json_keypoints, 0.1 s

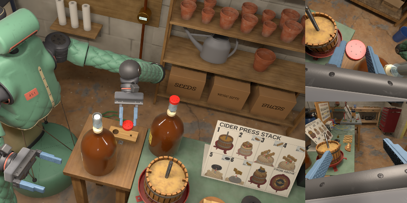R 621 -379 401, 96 28 -8, 30 -92 24, 110. L 699 -39 353, 41 -67 -62, -85 -53 0, 42. Camera 1038 -637 1294, -25 60 -76, 86 49 11
{"right": {"points": [506.2, -413.4, 411.2, 601.6, -319.3, 385.3, 640.1, -439.4, 416.9]}, "left": {"points": [649.1, 40.9, 427.1, 672.3, -55.5, 352.7, 725.3, -22.5, 352.6]}}

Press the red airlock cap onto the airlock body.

{"right": {"points": [506.2, -413.4, 411.2, 601.5, -319.3, 385.3, 640.0, -439.3, 417.1]}, "left": {"points": [639.6, 38.0, 460.8, 667.0, -55.9, 386.4, 711.6, -28.2, 386.4]}}
